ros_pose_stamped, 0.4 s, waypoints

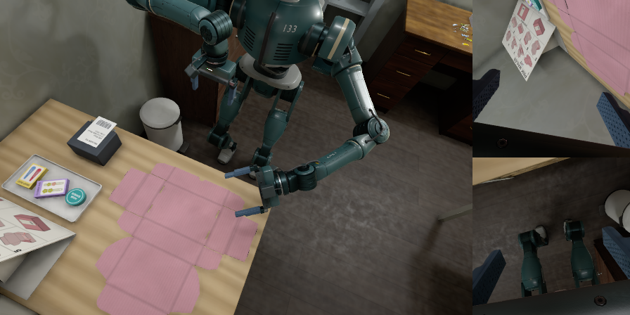R 412 -60 1076, 0 0 -100, 0 -100 0, 110. L 635 133 968, 58 -77 -26, 50 59 -63, 110. Base. Camera 900 179 1632, -49 -12 -86, -43 90 12
right_pose: {position: {x: 0.4124, y: -0.0599, z: 1.0759}, orientation: {x: 1.000, y: 0.000, z: 0.000, w: 0.000}}
right_gripper: {position: 0.1100}
left_pose: {position: {x: 0.6348, y: 0.1331, z: 0.9678}, orientation: {x: 0.087, y: 0.790, z: -0.443, w: 0.415}}
left_gripper: {position: 0.1100}
base: {forward: 0.0000, left: 0.0000, turn_left: 0.000}

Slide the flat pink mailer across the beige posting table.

right_pose: {position: {x: 0.4123, y: -0.0598, z: 1.0759}, orientation: {x: 1.000, y: 0.000, z: 0.000, w: 0.000}}
left_pose: {position: {x: 0.6397, y: 0.1008, z: 0.9333}, orientation: {x: 0.351, y: 0.809, z: -0.235, w: 0.408}}
base: {forward: 0.0000, left: -0.0002, turn_left: 0.000}
